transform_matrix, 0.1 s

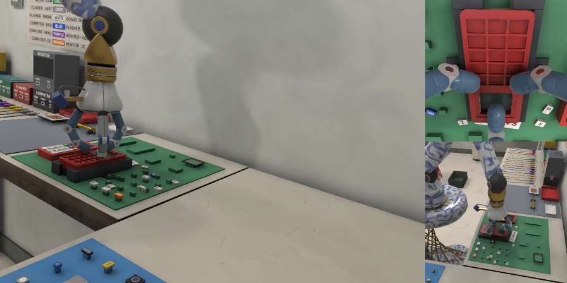R 421 -154 891, 0 -2 -100, 57 82 -1, 32, tips 0 -25 133, 20 12 133, -20 12 133. Base. Camera -83 -678 1122, 86 45 -24, 49 -86 13
matrix: -0.824 0.566 0.001 0.421 0.566 0.824 -0.016 -0.154 -0.010 -0.012 -1.000 0.891; gripper: 0.032; thumb: 0.000 -0.025 0.133; index: 0.020 0.012 0.133; middle: -0.020 0.012 0.133
base: 0.000 0.000 0.000

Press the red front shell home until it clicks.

matrix: -0.824 0.566 0.000 0.411 0.566 0.824 -0.016 -0.153 -0.009 -0.013 -1.000 0.887; gripper: 0.028; thumb: 0.000 -0.023 0.133; index: 0.019 0.012 0.133; middle: -0.019 0.011 0.133
